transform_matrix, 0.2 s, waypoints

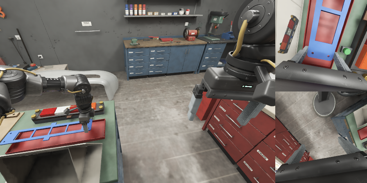R 353 -159 426, 0 0 -100, 0 100 0, 110. L 547 366 71, -4 13 -99, 95 31 0, 83. Base. Camera 137 11 644, 80 10 -59, 12 -99 0
right matrix: -1.000 0.000 0.002 0.353 0.000 1.000 0.001 -0.159 -0.002 0.001 -1.000 0.426; gripper: 0.110
left matrix: -0.302 0.952 -0.044 0.547 0.944 0.305 0.125 0.366 0.133 -0.003 -0.991 0.071; gripper: 0.083
base: 0.000 0.000 0.000

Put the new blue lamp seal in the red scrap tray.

right matrix: -1.000 0.000 0.002 0.352 0.000 1.000 0.002 -0.159 -0.002 0.002 -1.000 0.426
left matrix: -0.303 0.952 -0.044 0.563 0.943 0.306 0.134 0.316 0.141 -0.001 -0.990 0.065; gripper: 0.073
